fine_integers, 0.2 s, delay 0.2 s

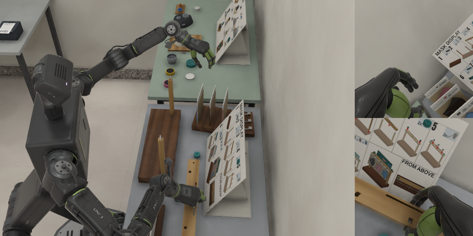R 487 -141 67, 5 27 -96, 98 -18 0, 45, tips 15 16 124, 24 76 125, 6 77 125, -10 42 57, -22 42 51. L 621 405 309, 29 -17 -94, -82 47 -34, 37, tips 15 -21 125, 24 -73 126, 7 -72 125, -10 -40 66, -22 -39 60. Base. Camera 386 -1118 1508, 4 71 -71, 99 -10 -4
48719,-14056,6706,-22691,-18843,-3187,4533,1479,1610,12422,2355,7634,12518,650,7653,12478,-1007,4185,5656,-2174,4172,5121,62095,40462,30932,-14735,25431,-4462,3656,1521,-2092,12454,2372,-7266,12569,661,-7230,12532,-978,-4019,6594,-2151,-3860,5958,0,0,0

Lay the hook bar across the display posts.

48725,-14047,13748,-22688,-18847,-3168,3058,1582,2963,12225,2285,6878,12417,637,6991,12306,-1042,4162,5690,-2147,4205,5075,62066,40481,30935,-14735,25432,-4446,3654,1534,-2063,12452,2370,-7272,12567,657,-7315,12533,-982,-4065,6573,-2130,-3854,5960,0,0,0
